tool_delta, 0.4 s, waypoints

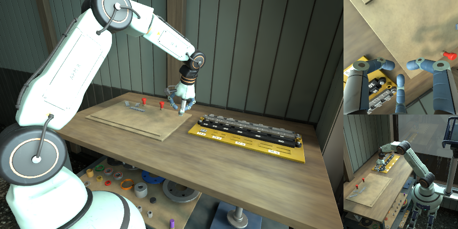R 39 339 819, -17 96 22, 2 -22 98, 29, tips 0 -22 132, 19 11 132, -19 11 133. Base. Camera 414, 0 40 92, 100 0 0

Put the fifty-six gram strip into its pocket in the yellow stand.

R608583538505502503501t500499501i500500500m500500500 B500500500
